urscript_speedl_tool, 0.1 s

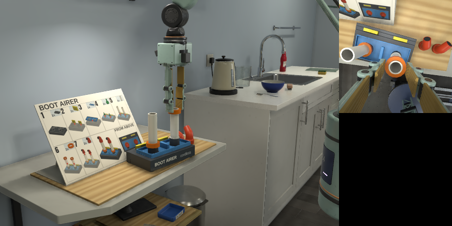R 19 291 1326, -1 100 0, 62 1 79, 51. Base. Camera 518, 0 24 97, 100 0 0

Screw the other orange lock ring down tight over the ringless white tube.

speedl(in_tool([0.000, 0.000, 0.030, 0.00, 0.00, 0.00]), a=5)
rq_move(193)
set_base([0.000, 0.000, 0.00])
